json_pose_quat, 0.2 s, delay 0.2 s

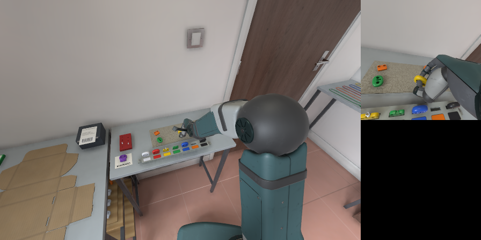R 553 247 70, 8 40 -91, 100 -6 6, 2, tips 18 34 107, 18 56 108, 7 45 63. Base. Head 7 44. Camera 21 183 683, 71 9 -69, 12 -99 0
{"arm": {"position": [0.553, 0.247, 0.070], "rotation": [0.122, -0.708, -0.674, -0.171], "gripper": 0.002, "thumb": [0.018, 0.034, 0.107], "index": [0.018, 0.056, 0.108], "middle": [0.007, 0.045, 0.063]}, "base": [0.000, 0.000, 0.000], "head": [0.124, 0.767]}

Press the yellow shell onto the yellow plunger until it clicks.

{"arm": {"position": [0.476, 0.304, 0.063], "rotation": [0.072, -0.585, -0.800, -0.107], "gripper": 0.000, "thumb": [0.018, 0.039, 0.104], "index": [0.019, 0.051, 0.105]}}
